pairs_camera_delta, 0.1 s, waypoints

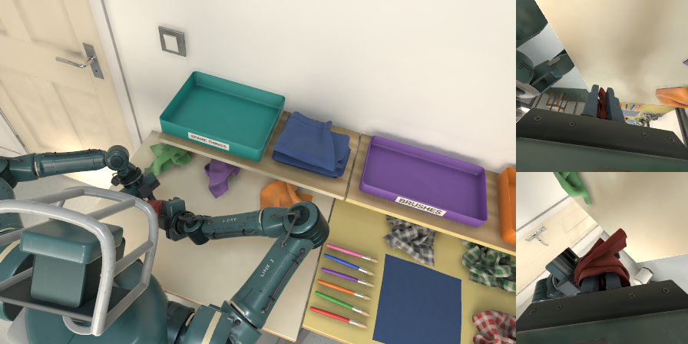R -299 117 1094, -70 -16 70, 5 96 26, 13. L -314 127 1127, 40 80 44, 63 -59 50, 14. Base. Camera 1167, 7 -60 -80

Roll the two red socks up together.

R: position x=-1 y=-1 z=+1 rotation rx=+0.1 ry=+0.1 rz=-0.2 grip=+1 | L: position x=+0 y=+0 z=+0 rotation rx=+0.2 ry=+0.0 rz=+0.3 grip=-3 | base forward=+0 left=-1 turn_left=+0.0
